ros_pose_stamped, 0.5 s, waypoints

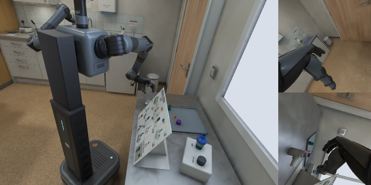R 434 -267 930, -51 -77 -38, 79 -59 16, 56, tips 17 9 123, 27 80 125, 6 83 124, -13 40 67. L 343 494 1263, 0 0 -100, -100 0 0, 96, tips 17 13 122, 29 -106 123, 6 -107 125, -18 -107 121. Base. Camera -500 -783 1526, 72 47 -50, 59 -81 8
right_pose: {position: {x: 0.4341, y: -0.2674, z: 0.9302}, orientation: {x: 0.763, y: 0.330, z: -0.464, w: 0.306}}
right_gripper: {position: 0.0557}
right_thumb: {thumb_x: 0.0173, thumb_y: 0.0093, thumb_z: 0.1234}
right_index: {index_x: 0.0266, index_y: 0.0803, index_z: 0.1247}
right_middle: {middle_x: 0.0056, middle_y: 0.0827, middle_z: 0.1244}
right_ring: {ring_x: -0.0131, ring_y: 0.0401, ring_z: 0.0666}
left_pose: {position: {x: 0.3433, y: 0.4938, z: 1.2634}, orientation: {x: 0.707, y: -0.707, z: 0.000, w: 0.001}}
left_gripper: {position: 0.0960}
left_thumb: {thumb_x: 0.0169, thumb_y: 0.0127, thumb_z: 0.1219}
left_index: {index_x: 0.0291, index_y: -0.1060, index_z: 0.1235}
left_middle: {middle_x: 0.0056, middle_y: -0.1070, middle_z: 0.1246}
left_ring: {ring_x: -0.0180, ring_y: -0.1070, ring_z: 0.1210}
base: {forward: 0.0000, left: 0.0000, turn_left: 0.000}

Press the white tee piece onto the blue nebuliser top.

right_pose: {position: {x: 0.4291, y: -0.2737, z: 0.9208}, orientation: {x: 0.861, y: 0.356, z: -0.311, w: 0.187}}
right_gripper: {position: 0.0420}
right_thumb: {thumb_x: 0.0166, thumb_y: 0.0189, thumb_z: 0.1235}
right_index: {index_x: 0.0262, index_y: 0.0746, index_z: 0.1247}
right_middle: {middle_x: 0.0056, middle_y: 0.0749, middle_z: 0.1244}
right_ring: {ring_x: -0.0132, ring_y: 0.0401, ring_z: 0.0665}
left_pose: {position: {x: 0.3433, y: 0.4939, z: 1.2635}, orientation: {x: 0.707, y: -0.707, z: 0.000, w: 0.000}}
